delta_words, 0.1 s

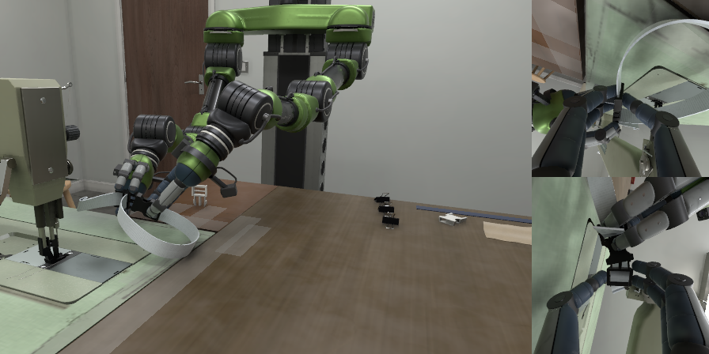R -243 209 660, 10 10 -99, 30 -95 -6, 31, tips 0 -26 146, 12 24 147, -12 21 147. L -187 222 649, -66 73 15, -6 15 -99, 1, tips 0 8 144, 12 -8 146, -12 -13 147. Camera 280, 1 24 97, 100 -3 0

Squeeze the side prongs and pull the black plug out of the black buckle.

R right 0 close 18t500513495i500490497m500492497 L right 0 close 1t500481489i500515492m500519492
